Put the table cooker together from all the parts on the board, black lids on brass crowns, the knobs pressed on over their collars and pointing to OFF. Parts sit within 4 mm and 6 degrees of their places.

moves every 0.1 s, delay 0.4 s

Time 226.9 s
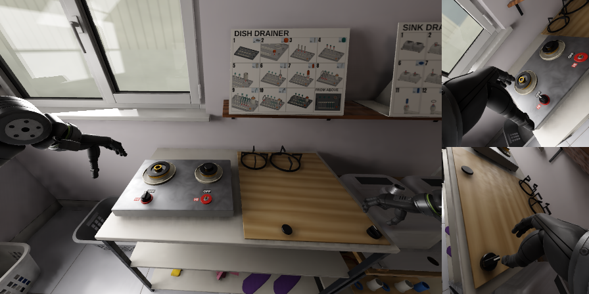C533 R637624324498600502440498580049t513508605i520570606m506570605r491534555l482533550e623567240 L417570336500600500475500403081t513510603i518411604m503410605r489410602l476412586e371559259

hold
R501501498
R501509497
R501518496500501500500
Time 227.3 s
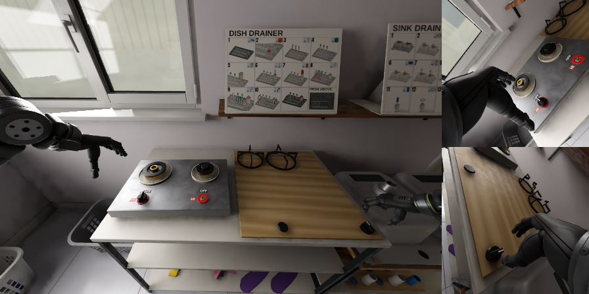C534 R638623324498600501440498580049t513508605i520570606m506570605r491534555l482533550e623567240 L417570336500600500475500403081t513510603i518411604m503410605r489410602l476412586e372559258

R501527495
R501531496
R501532497500501499500
R501530497
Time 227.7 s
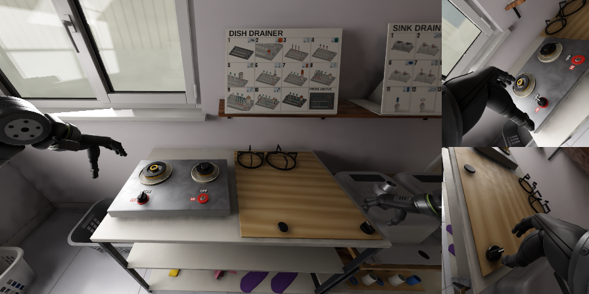C534 R638625323498600502440498580049t513508605i520570606m506570605r491534555l482533550e623568241 L417570335500600500475500403081t513510603i518411604m503410605r489410602l476412586e371559258

R500524498
R499517499
R499509499
hold
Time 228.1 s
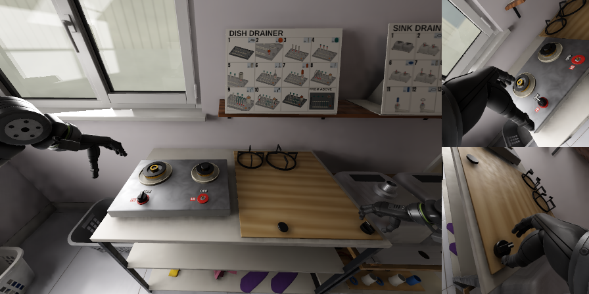C534 R638636322499600501441498581049t513508605i520570606m506570605r491534555l482533550e622573242 L417570335500600500475500403081t513510603i518411604m503410605r489410602l476412586e371559258

hold
R500499499t500503500i500498500m500497500
Rt500505500i500495500m500495500
Rt500505500m500495500
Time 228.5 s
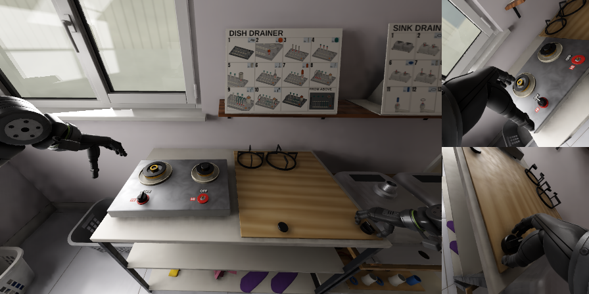C534 R638641322499600501441498581049t513508605i520570606m506570605r491534555l482533550e621575243 L417570335500600500475500403081t513510603i518411604m503410605r489410602l476412586e371559258

Rt500505500i500495500m500495500
Rt500504500i500495500m500495500
Rt500504500i500494500m500495500
Rt500504500i500494500m500495500
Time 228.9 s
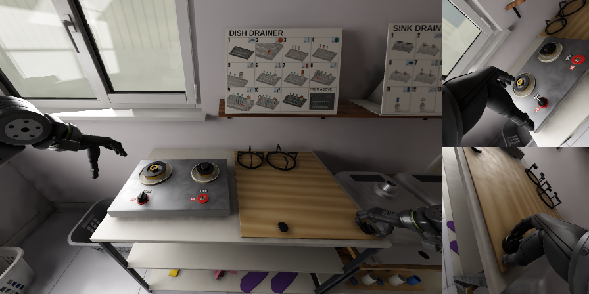C534 R638642322499600501441498581041t513512605i520566606m506566605r491534555l482533550e621575243 L417570335500600500475500403081t513510603i518411604m503410605r489410602l476412586e371559258

Rt500499500i500499500m500497500
Rt500507499i499497499m500497499l500500499
Rt501515497i499494498m500495498r500500497l500500498
Rt502520495i499491498m499493497
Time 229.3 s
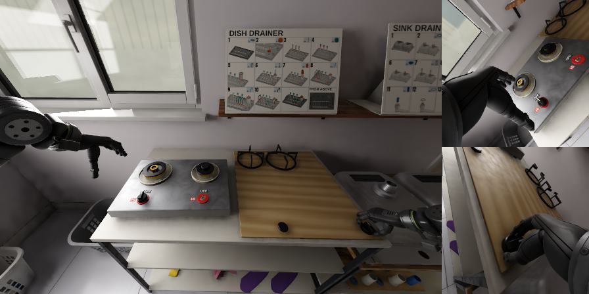C534 R638642322499600501441498581033t513515605i520561606m506561606r491534555l482533550e621575243 L417570335500600500475500403081t513510603i518411604m503410605r489410602l476412586e371559258

Rm499492497l500500498
Rt502519496i499490498m500491497r500500498l501500498
Rt501518496r500500498
Rr500500498l500500498
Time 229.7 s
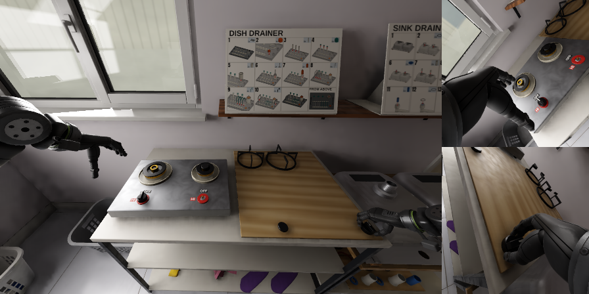C534 R638642322499600501441498581031t513517604i520561605m505560605r492534553l482533548e621575243 L417570335500600500475500403081t513510603i518411604m503410605r489410602l476412586e371559258

hold
R499498500r500500498l500500498
R495491501
R488484503
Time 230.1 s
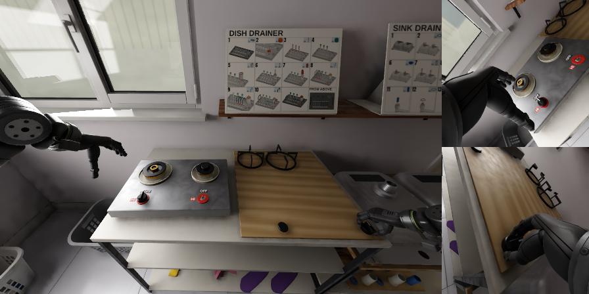C534 R638642322499600501441498581031t513517604i520560605m506560605r492534551l483533546e621575243 L417570335500600500475500403081t513510603i518411604m503410605r489410602l476412586e371559258

R472482509r500501498l500501498
R455486514e504490498
R442489519e502491503
R436491521e499494506
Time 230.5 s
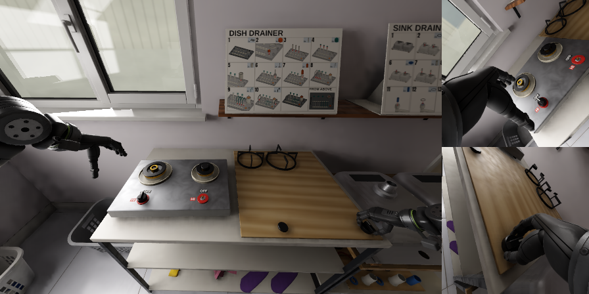C534 R637640322499600501441498581031t512517604i520560605m506560605r492534549l482533545e621574242 L417570335500600500475500403081t513510603i518411604m503410605r489410602l476412586e371559258

R434491521501499501500e497496511
R433492520t502518496r500501499l500501500e496496515
R433492519
R433491517
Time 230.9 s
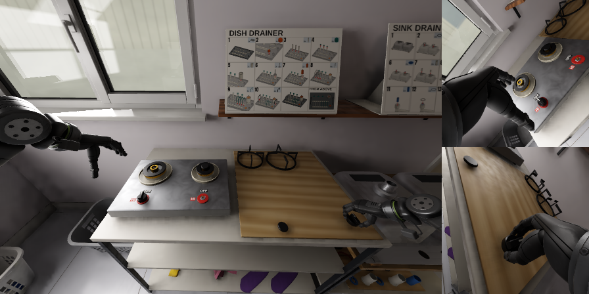C534 R620635329500600501441499581031t512517604i520560605m506560605r492535548l482534543e622571241 L417570335500600500475500403081t513510603i518411604m503410605r489410602l476412586e371559258

R432491516
R432491515
R432491514e486495530
R432491513
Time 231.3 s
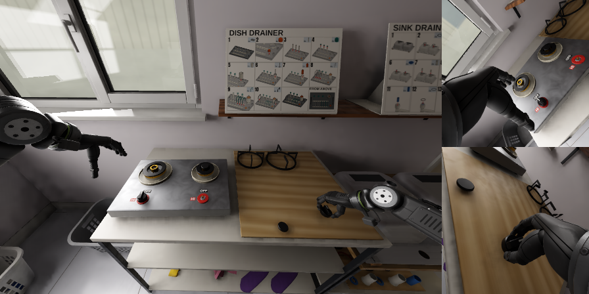C534 R597632336499600502440498580031t513517604i520560605m506560605r492536547l482535543e621569247 L417570335500600500475500403081t513510603i518411604m503410605r489410602l476412586e371559258

R432490512500499500500
R432491510
R431491509
R431491508e472498535
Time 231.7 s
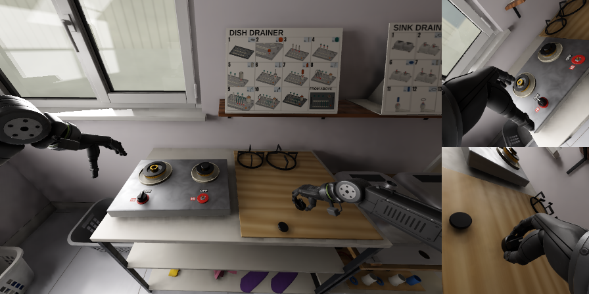C534 R574630342499600502440498580031t513517604i520560605m506560605r492536547l482535543e616568257 L417570335500600500475500403081t513510603i518411604m503410605r489410602l476412586e372559258

R431491507e469498535
R432491505e466497535
R431491504e463501533
R431491503e460500532
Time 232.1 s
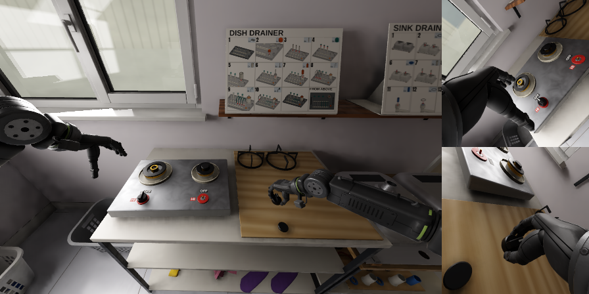C534 R550627346499600501440499580031t513517604i520560605m506560605r492536547l482535543e608568269 L417570335500600500475500403081t513510603i518411604m503410605r489410602l476412586e372559258

R431490502501499501500e458499530
R432491501
R432491499
R432491498
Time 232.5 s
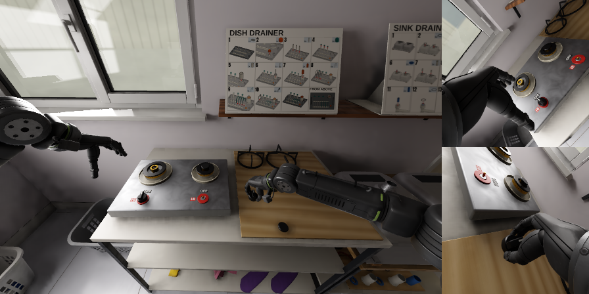C534 R529625348500600501440499580031t513517604i520560605m506560605r492536547l482535543e600567278 L417570335500600500475500403081t513510603i518411604m503410605r489410602l476412586e372559258

R433491497
R436491497e447498517
R447493497
R460494497
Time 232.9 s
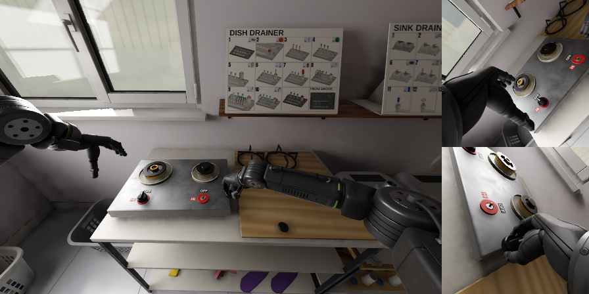C534 R505622349499600501439498579031t513517604i520560605m506560605r492536547l482535543e585567288 L417570335500600500475500403081t513510603i518411604m503410605r489410602l476412586e372559258

R477497497
hold
hold
hold
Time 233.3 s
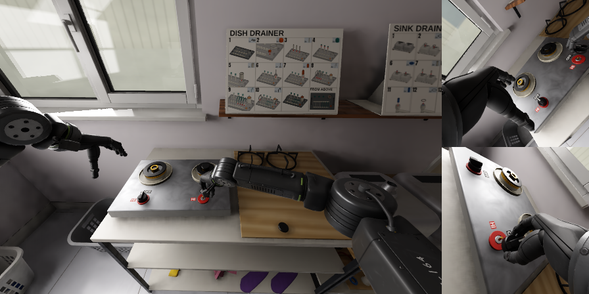C534 R483619348499600501439498579031t513517604i520560605m506560605r492536547l482535543e565567295 L417571335500600500475500403081t513510603i518411604m503410605r489410602l476412586e372559258

hold
R501505500
R502511500500501500500
R502513500
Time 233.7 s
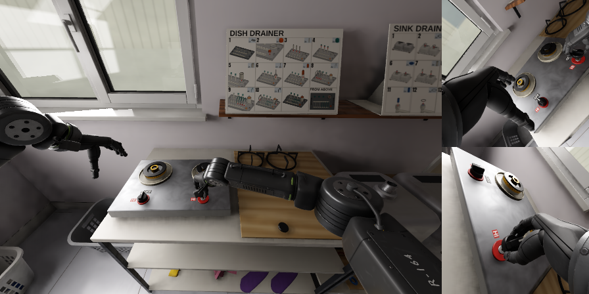C534 R480619348499600502439498579031t513517604i520560605m506560605r492536547l482535543e562567295 L417570335500600500475500403081t513510603i518411604m503410605r489410602l476412586e372559258

R502512499
R501510499
R501509499
R501508499
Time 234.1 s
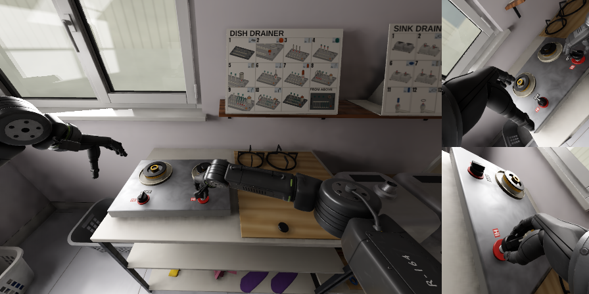C534 R480622349499600502440498580031t513517604i520560605m506560605r492536547l482535543e562569295 L417571335500600500475500403081t513510603i518411604m503410605r489410602l476412586e372559258

R501508499
hold
Rt502514497i499492498m499494498
Rt501505500i500497500m500498500
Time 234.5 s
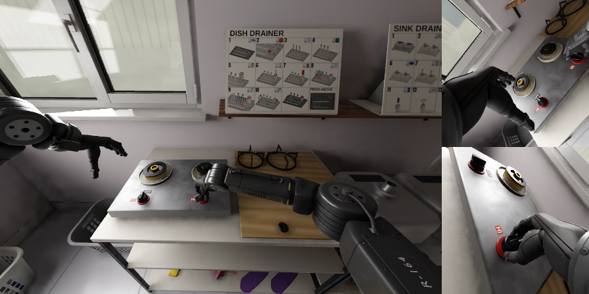C534 R480626349499600502440498580031t513517604i520560605m506560605r492536547l482535543e562571295 L417570335500600500475500403081t513510603i518411604m503410605r489410602l476412586e372559258

Rt500499500i500501500m500501500
Rt500499500i500501500
Rt500499500i500502500m500502500
Rt500498500i500502500m500502500
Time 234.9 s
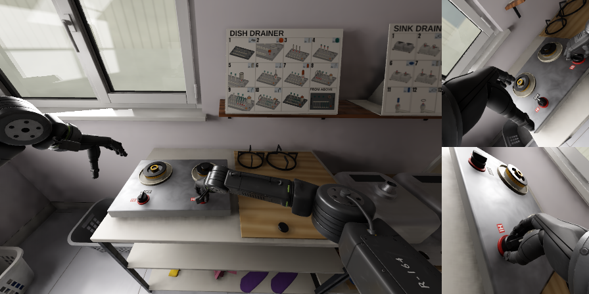C534 R481627349499600502440498580031t513517604i520560605m505560605r492536547l482535543e562572295 L417570335500600500475500403081t513510603i518411604m503410605r489410602l476412586e372559258

Rt500495500i500506500m500506500r500499501l500499501
Rt500494500i500507500m500507500r500498503l500500502
Rt500496500r500499505l500499503
Rl501498504
Rr500500502l501498504
Rr500500502l500500502
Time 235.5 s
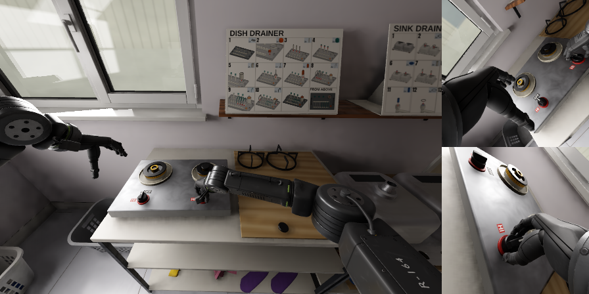C534 R481627349499600502440498580039t513513605i520564606m506564605r492535547l482535543e562572295 L417570335500600500475500403081t513510603i518411604m503410605r489410602l476412586e372559258

Rl500500501
Rr500500502l500500501
Rl501499502
Rr500500502l500500501
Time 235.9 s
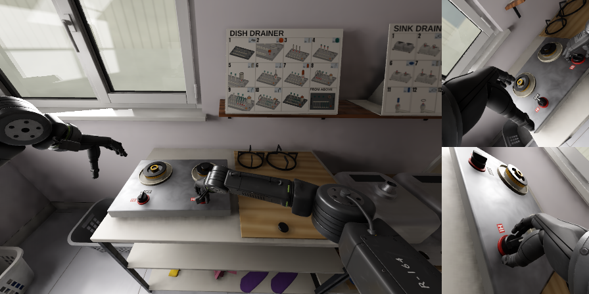C534 R481627349499600502440498580048t513509605i520570606m506569605r492534552l482533548e562572295 L417570335500600500475500403081t513510603i518411604m503410605r489410602l476412586e372559258

R500498499l500500501
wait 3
R501489498
R500479500
R494474508
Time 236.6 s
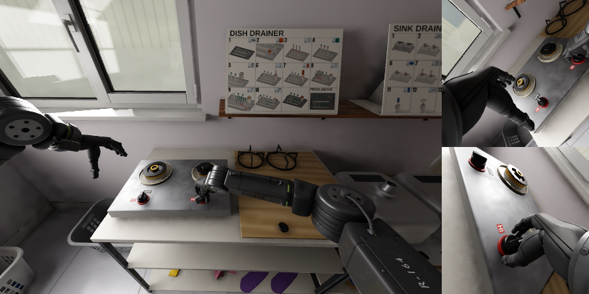C534 R480627349499600502440498580048t513509605i520570606m506569605r492534555l482533550e561572295 L417570335500600500475500403081t513510603i518411604m503410605r489410602l476412586e372559258

R488478517e479496503
R487490518e476504502
R490502513
R496509506500500500500
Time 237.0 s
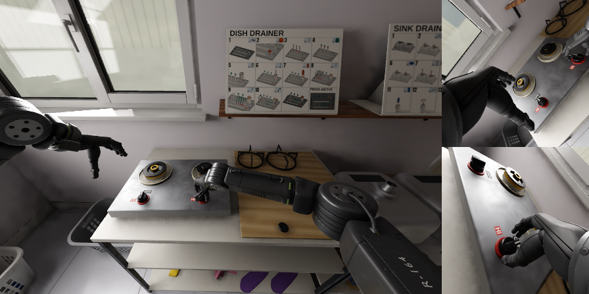C534 R480623349499600502440498580048t513509605i520570606m506569605r492534555l482533550e562570295 L417570335500600500475500403081t513510603i518411604m503410605r489410602l476412586e372559258

R499511502
R501512499
R501515499
Rt500502500
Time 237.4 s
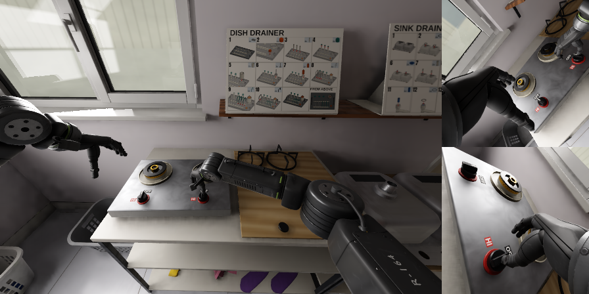C534 R476620355499600501440499580049t513508605i520570606m506570605r492534555l482533550e555570296 L417570335500600500475500403081t513510603i518411604m503410605r489410602l476412586e372559258

R501514500
Rt501502501
Rt502503501
hold
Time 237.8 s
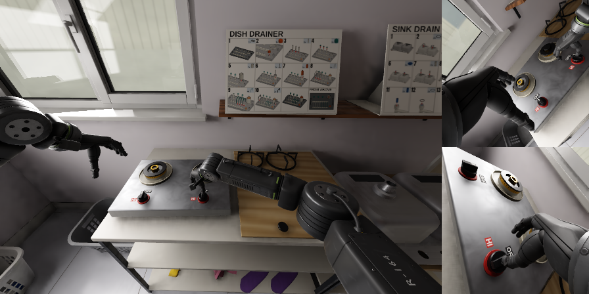C533 R476621356500600500439499580049t512508604i520570606m506570605r492534555l482533550e553571297 L417570336500600500475500403081t513510603i518411604m503410605r489410602l476412586e372559259

R502512501
R503503500t503504502
R504494498
R511492488
R516494478
R516504477t500499499
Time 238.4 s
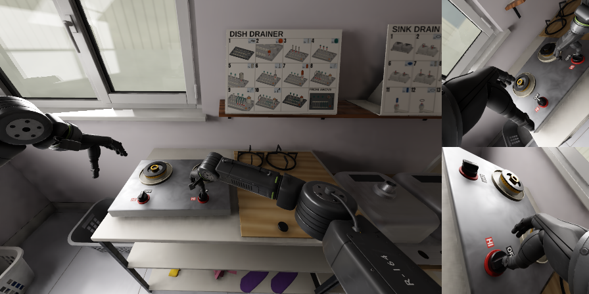C533 R475621356500600499439501580049t511508604i520570606m506570605r492534555l482533550e553571297 L417570336500600500475500403081t513510603i518411604m503410605r489410602l476412586e372559259

R510515485t499498499
R504522494
R501521498e498509498
R501514499e498504499
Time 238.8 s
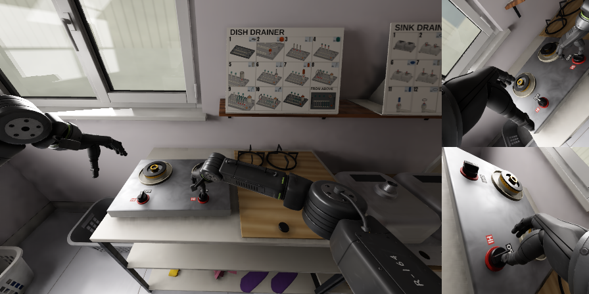C534 R479619351499600501440499580046t514511606i520570606m506570605r492534555l482533550e561570295 L417570335500600500475500403081t513510603i518411604m503410605r489410602l476412586e372559257

hold
hold
Rt500503500i500497500m500497500
Rt500505500i500495500m500495500
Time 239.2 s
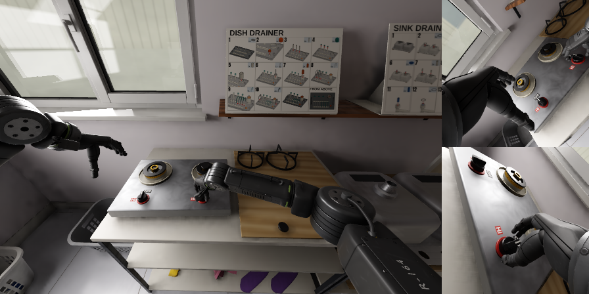C534 R480626349499600501440499580048t513509605i520570606m506570605r492534555l482533550e562574294 L417570335500600500475500403081t513510603i518411604m503410605r489410602l476412586e372559258

Rm500495500
Rt500504500i500495500m500495500
Rt500504500i500494500m500495500
Rt500504500i500494500m500495500
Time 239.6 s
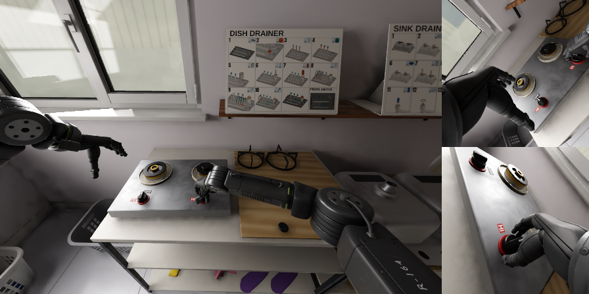C534 R481627349499600501440498580045t513510605i520568606m506568605r492534555l482533550e562574294 L417570335500600500475500403081t513510603i518411604m503410605r489410602l476412586e372559258

Rt500504500i500497500m500499500
Ri499497499m500498499
Rt500510498i499494499m500495498r500500499l500500499
Rt501517496i499491498m499491497r500500497l501500498
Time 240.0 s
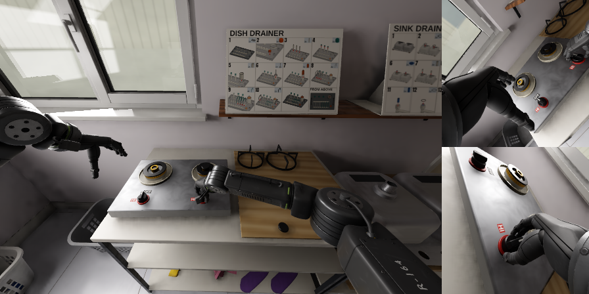C534 R481627349499600501440498580034t513515605i520562606m506562606r492534555l482533550e562574294 L417570335500600500475500403081t513510603i518411604m503410605r489410602l476412586e372559258

Rt501518496i499490498
Rt501518495i499489497m500490497l501500498
Rr500500498l501500498
Rr500500498
Rt502518496i498489498r500500498l500500498
hold
Rr500500498l500500498
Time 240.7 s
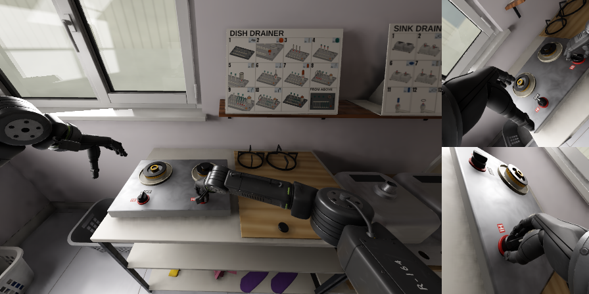C534 R481627349499600501440498580031t513517604i521561605m506561605r492534551l483533547e562574294 L417571335500600500475500403081t513510603i518411604m503410605r489410602l476412586e372559258

hold
hold
Rr499501498l500501499
hold
R501499498
hold
hold
R501498498r500501499l500501499
R501497498
hold
R501497498
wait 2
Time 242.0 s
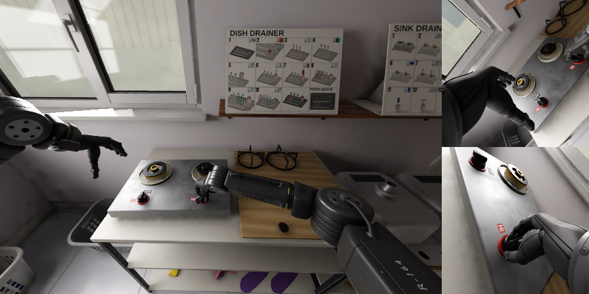C534 R481627348499600501440499580031t513517604i520561606m506561605r491535547l482535543e562574294 L417571335500600500475500403081t513510603i518411604m503410605r489410602l476412586e372559257

Rt501509498i499494499m500495499
R501498498t500499500i500499500m500499500
Ri500501500m500501500
Rt500498500i500501500m500501500
Rt500498500i500502500m500502500
Rt500497500i500502500m500502500
Rt500493500i500507499m500507499r500500502l500500502
Ri500506499r500499503l500499503
Rt500496500i500504500m500504500r500499506l501498505
Rr500499505
Rr500500503l500500503
